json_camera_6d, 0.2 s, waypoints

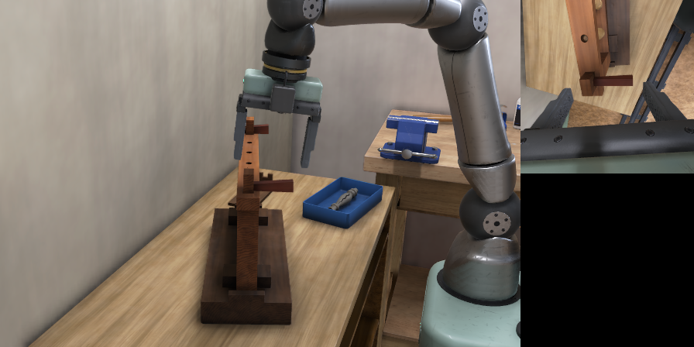R 18 -28 916, -14 93 34, 99 12 6, 91. Base. Camera 568, 2 -94 -34
{"arm": {"position": [0.018, -0.028, 0.916], "rotation": [-0.014, -0.348, 0.937, 0.991, 0.122, 0.061], "gripper": 0.091}, "base": [0.000, 0.000, 0.000]}

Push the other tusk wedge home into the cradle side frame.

{"arm": {"position": [0.015, -0.013, 0.922], "rotation": [-0.014, -0.351, 0.936, 0.992, 0.115, 0.058], "gripper": 0.091}, "base": [0.000, 0.000, 0.000]}
